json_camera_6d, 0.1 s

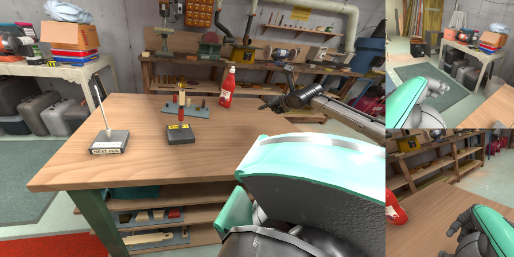R 323 -98 649, -49 22 84, 80 -28 54, 14, tips 15 26 124, 15 67 125, 6 44 74, -10 40 66, -21 39 59. L -350 -20 122, 4 13 99, 93 35 -9, 96, tips 15 12 123, 21 -106 124, 4 -106 125, -13 -107 122, -28 -104 102. Base. Head -52 30. Camera 1320, 9 -82 -56
{"right": {"position": [0.323, -0.098, 0.649], "rotation": [-0.353, -0.935, 0.038, 0.796, -0.278, 0.538], "gripper": 0.014, "thumb": [0.015, 0.026, 0.124], "index": [0.015, 0.067, 0.125], "middle": [0.006, 0.044, 0.074], "ring": [-0.010, 0.040, 0.066], "little": [-0.021, 0.039, 0.059]}, "left": {"position": [-0.350, -0.020, 0.122], "rotation": [0.357, -0.928, 0.109, 0.933, 0.349, -0.086], "gripper": 0.096, "thumb": [0.015, 0.012, 0.123], "index": [0.021, -0.106, 0.124], "middle": [0.004, -0.106, 0.125], "ring": [-0.013, -0.107, 0.122], "little": [-0.028, -0.104, 0.102]}, "base": [0.000, 0.000, 0.000], "head": [-0.908, 0.522]}

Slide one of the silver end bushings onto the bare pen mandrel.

{"right": {"position": [0.321, -0.099, 0.649], "rotation": [-0.355, -0.934, 0.039, 0.796, -0.280, 0.536], "gripper": 0.014, "thumb": [0.015, 0.026, 0.124], "index": [0.014, 0.067, 0.126], "middle": [0.006, 0.044, 0.073], "ring": [-0.010, 0.040, 0.066], "little": [-0.021, 0.039, 0.060]}, "left": {"position": [-0.352, -0.019, 0.122], "rotation": [0.355, -0.929, 0.109, 0.934, 0.347, -0.087], "gripper": 0.096, "thumb": [0.015, 0.012, 0.123], "index": [0.021, -0.106, 0.124], "middle": [0.004, -0.106, 0.125], "ring": [-0.013, -0.107, 0.122], "little": [-0.028, -0.104, 0.102]}, "base": [-0.016, -0.034, 0.113], "head": [-0.907, 0.522]}
